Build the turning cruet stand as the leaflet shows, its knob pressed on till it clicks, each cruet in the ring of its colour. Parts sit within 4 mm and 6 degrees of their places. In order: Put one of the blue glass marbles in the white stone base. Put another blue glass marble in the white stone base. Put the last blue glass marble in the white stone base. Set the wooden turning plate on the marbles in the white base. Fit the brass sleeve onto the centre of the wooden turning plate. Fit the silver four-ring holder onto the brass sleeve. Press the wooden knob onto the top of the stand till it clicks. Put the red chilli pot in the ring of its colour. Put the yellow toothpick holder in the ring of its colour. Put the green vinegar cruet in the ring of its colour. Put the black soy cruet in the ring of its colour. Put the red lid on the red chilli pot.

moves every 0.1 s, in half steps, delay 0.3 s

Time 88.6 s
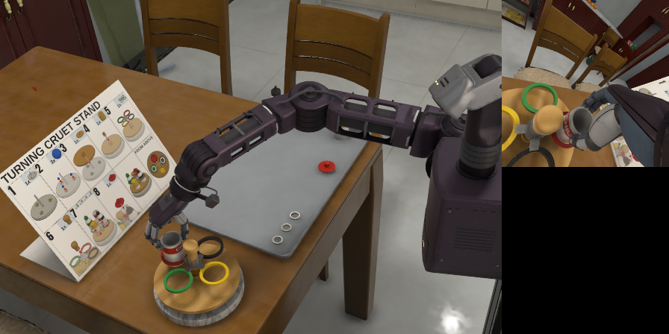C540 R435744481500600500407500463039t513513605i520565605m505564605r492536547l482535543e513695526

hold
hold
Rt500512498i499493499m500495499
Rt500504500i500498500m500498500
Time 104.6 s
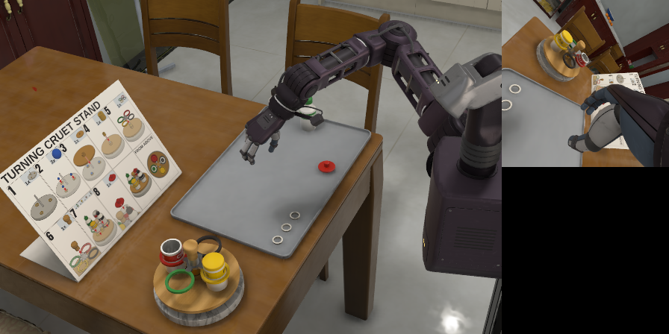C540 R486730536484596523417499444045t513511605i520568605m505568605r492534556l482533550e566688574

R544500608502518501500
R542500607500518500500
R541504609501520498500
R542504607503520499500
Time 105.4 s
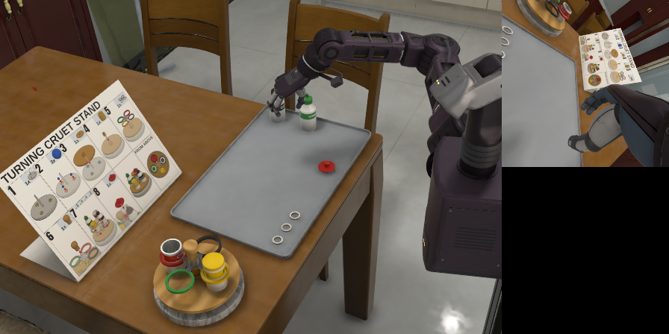C540 R503731580491596526405500468045t513511605i520568605m505568605r492534556l482533550e592701578

R540524605503518499500
R535536590503518499500
R527546569503514499500
R515556538502510501500
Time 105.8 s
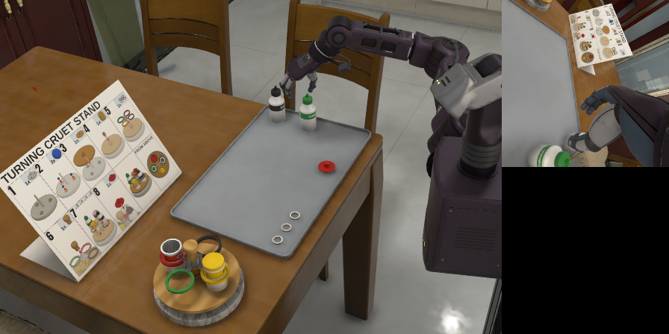C540 R512734602494596526402499480045t513511605i520568605m505568605r492534556l482533550e598704577

R507554513
R501544498
R499530496
R499516497
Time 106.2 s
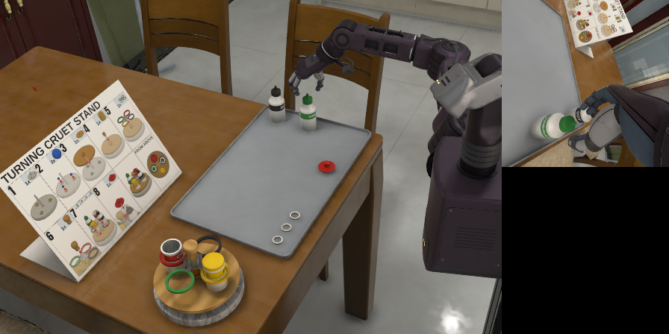C540 R517744615497596527401500488045t513511605i520568605m505568605r492534556l482533550e599705577

hold
R499498497
hold
hold
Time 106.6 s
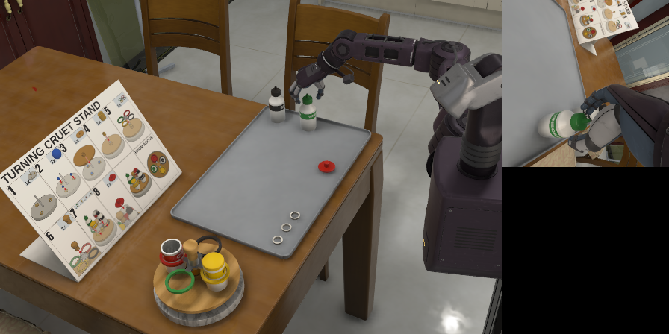C540 R517750615497596528401500488045t513511605i520568605m505568605r492534556l482533550e600706577

hold
hold
R497498497
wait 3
R501502498
R498506499t500505500i500495500m500495500
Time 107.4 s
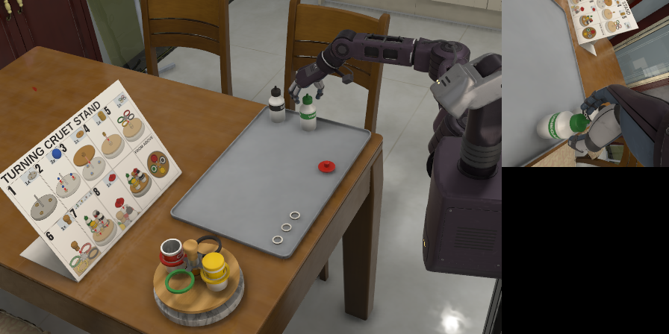C540 R516749615497596528401500488045t513511605i520568605m505568605r492534556l482533550e599706577

R498506499
Rt500505500i500495500m500495500
Rt500504500i500495500m500495500
Rt500504500i500495500m500495500
Rt500504500i500495500m500495500
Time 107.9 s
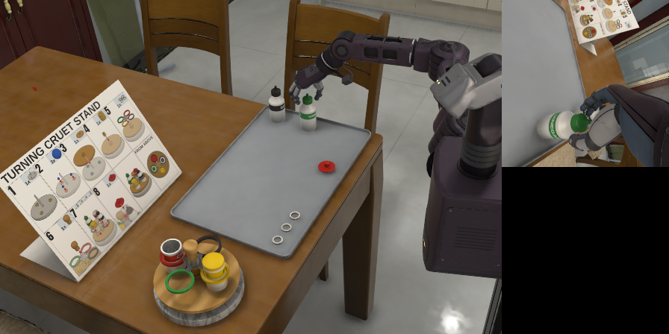C540 R516750615497596528401500488038t513514605i520564605m505564605r492534556l482533550e599706577

Rt500504500i500494500m500495500
Rt499504500i500494500m500495500
Rt499500500i500499500m500495500
Rm500495500
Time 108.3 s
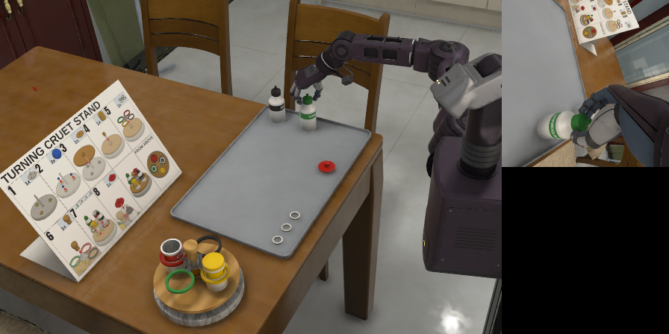C540 R516750615497596528401500488027t513518605i520558605m505558605r492534556l482533550e599706577

Rt501506499i500496499m500499499
Rt501512497i499493498m500498498r500500498l501500498
R501496496t501513497m500497498
R500478494r500500497l501500498
